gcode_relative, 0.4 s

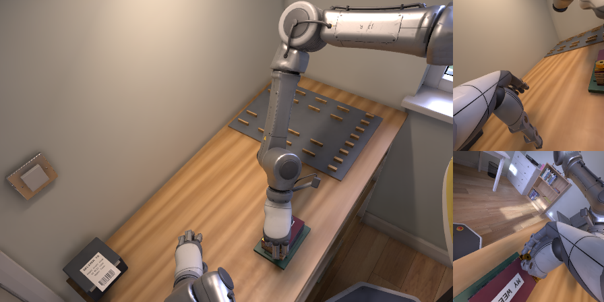R 416 -10 79, 0 -1 -100, -11 99 -1, 9, tips 17 38 133, 26 63 135, 7 64 134, -12 46 60. L 610 85 67, 5 -33 -94, -53 79 -31, 104, tips 9 10 133, 25 -112 135, 6 -113 135, -11 -113 131. Base. Camera 342 416 956, 28 -60 -75, -94 -33 -9

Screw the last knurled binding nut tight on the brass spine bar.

T1 G91 G1 X0.6 Y3.0 Z0.9 A0.7 B0.1 C-44.3 S0.0
T1 M100 (index) 0.1 1.2 0.1
T1 M100 (middle) 0.6 1.0 0.0
T2 G91 G1 X0.5 Y1.7 Z-0.5
